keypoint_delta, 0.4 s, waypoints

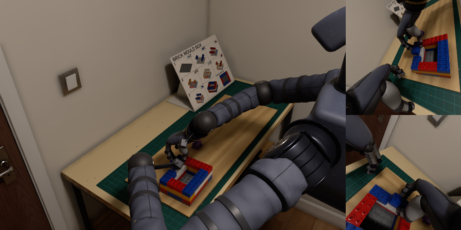R -14 751 846, 0 100 0, -82 0 57, 26, tips 16 25 124, 24 66 125, 6 66 125, -10 42 56, -22 42 51. L -105 747 706, 0 100 0, 13 0 -99, 76, tips 15 -1 124, 24 -92 126, 6 -92 125, -10 -40 66, -22 -39 60. Camera 852, -2 55 84, 100 4 0

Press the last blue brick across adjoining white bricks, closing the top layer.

R496506495496500519520500501t503530489i498485495m499484493r500500501l501500500 L500500500498500504501500495t500500500i500500500m501500500r500500500l500500499
